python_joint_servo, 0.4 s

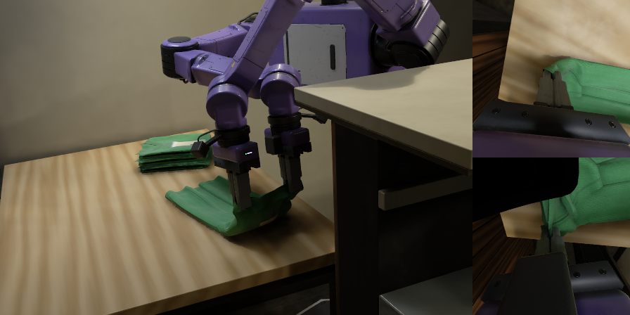R joints 88 1 83 99 -67 -93 131, 348 129 95, 1 10 -99, -11 -99 -10, 6. L joints 139 -8 19 103 -8 -44 -139, 474 112 94, 1 9 -100, -10 -99 -9, 5. Torso joints 744. Base. Camera 1094 897 526, -58 -75 -32, -77 64 -8
right.servo_j([1.531, 0.025, 1.442, 1.720, -1.174, -1.615, 2.294])
right.gripper.move(0.006)
left.servo_j([2.424, -0.141, 0.338, 1.806, -0.135, -0.771, -2.425])
left.gripper.move(0.005)
torso.move(0.744)
base.move(0.000, 0.000, 0.000)

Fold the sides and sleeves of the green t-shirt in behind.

right.servo_j([1.550, 0.156, 1.490, 1.864, -1.169, -1.614, 2.305])
right.gripper.move(0.008)
left.servo_j([2.481, -0.219, 0.393, 1.769, -0.086, -0.884, -2.328])
left.gripper.move(0.002)
torso.move(0.745)
base.move(0.000, 0.000, -0.001)
